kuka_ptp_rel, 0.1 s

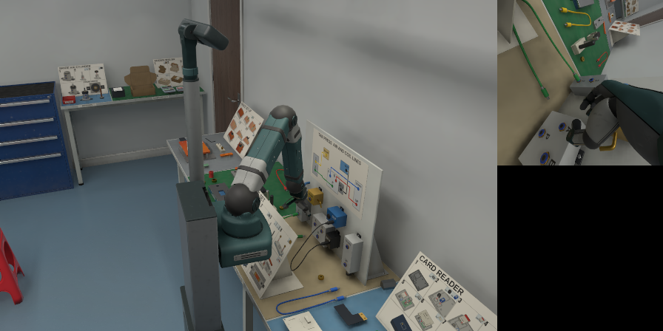R joints -43 48 116 -22 -54, 460 344 1004, 48 -22 -85, 10 98 -19, 13, tips 17 27 107, 17 67 108, 6 44 74. Torso joints 859. Base. Camera -252 -1176 2063, 25 86 -44, 96 -27 0

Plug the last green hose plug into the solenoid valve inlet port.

PTP_REL {A1 -0.51, A2 4.19, A3 -2.02, A4 -4.10, A5 0.79}
